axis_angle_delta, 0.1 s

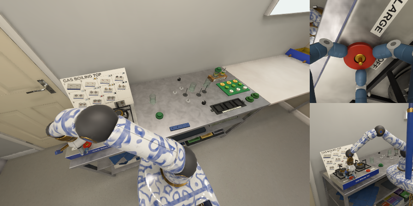R 343 463 936, 7 1 -100, 100 1 7, 40, tips 0 -30 133, 24 13 132, -24 13 132. Base. Camera 13 128 1597, 61 -19 -77, -31 -95 0

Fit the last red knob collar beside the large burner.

rotation: 0.93 -0.28 0.25 0.1; gripper: 2.5; thumb: 0.0 0.4 -0.2; index: -0.5 -0.3 -0.3; middle: 0.6 -0.4 -0.3
base: 0.0 0.0 0.0
